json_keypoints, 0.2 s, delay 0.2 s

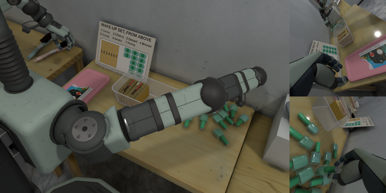R 608 -356 69, 22 -2 -98, 7 100 0, 12, tips 13 22 104, 13 56 105, 5 37 62, -8 34 55. L 399 281 175, 1 0 -100, -47 88 -1, 23, tips 12 -22 104, 18 -57 105, 4 -57 106, -11 -57 102. Base. Camera -146 -520 795, 57 41 -71, 57 -82 -1
{"right": {"points": [582.4, -353.2, 186.4, 607.2, -371.3, 69.3, 609.3, -339.7, 69.2], "thumb": [12.9, 22.5, 104.2], "index": [12.6, 56.3, 105.1], "middle": [4.8, 37.0, 62.0], "ring": [-8.5, 33.7, 55.2]}, "left": {"points": [397.5, 281.8, 294.6, 388.6, 300.1, 174.4, 408.6, 262.5, 174.8], "thumb": [12.2, -21.7, 104.2], "index": [17.7, -56.7, 105.1], "middle": [3.7, -57.0, 105.7], "ring": [-10.7, -56.8, 102.3]}, "base": [0.0, 0.0, 0.000]}

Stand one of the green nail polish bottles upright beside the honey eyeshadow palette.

{"right": {"points": [582.5, -353.4, 186.6, 607.6, -367.4, 69.5, 609.1, -344.0, 69.4], "thumb": [12.9, 27.4, 104.2], "index": [13.7, 49.8, 105.2], "middle": [4.7, 37.0, 62.0], "ring": [-8.0, 33.5, 55.4]}, "left": {"points": [397.6, 282.0, 294.5, 388.6, 300.4, 174.3, 408.9, 262.3, 174.7], "thumb": [12.5, -21.0, 104.2], "index": [17.7, -56.7, 105.2], "ring": [-10.7, -56.3, 102.3]}, "base": [-0.1, 0.0, 0.000]}
